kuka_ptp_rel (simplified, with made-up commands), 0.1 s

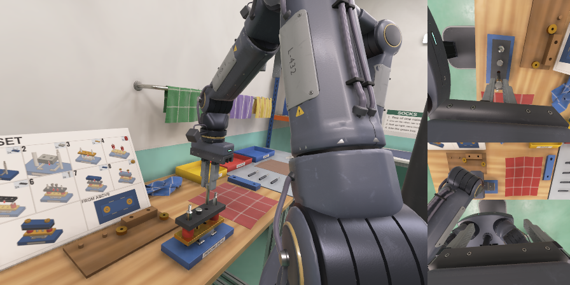R joints -26 1 20 79 -16 114 41, 283 -126 485, 0 0 -100, 0 -100 0, 110. L joints -60 41 -28 99 2 56 120, 382 -42 173, 0 -1 -100, 100 -9 0, 17. Torso joints 513. Base. Camera 87 443 406, 50 -84 -20, -84 -53 9

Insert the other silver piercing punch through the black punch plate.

L: PTP_REL {A1 -0.03, A2 0.03, A3 0.01, A4 0.05, A5 0.01, A6 -0.08, A7 0.03}
L: GRIP(0.0)
